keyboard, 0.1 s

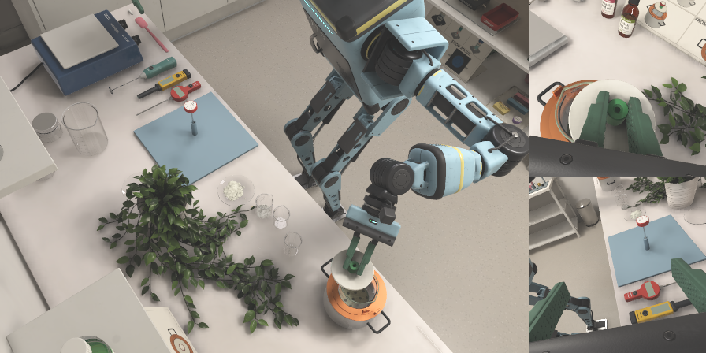R -258 865 1133, 51 44 -74, -84 8 -53, 110. L 226 960 396, -35 58 -74, -91 0 42, 20. Camera 2022, 3 84 54, 100 -4 0

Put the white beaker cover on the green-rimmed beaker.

L> x20
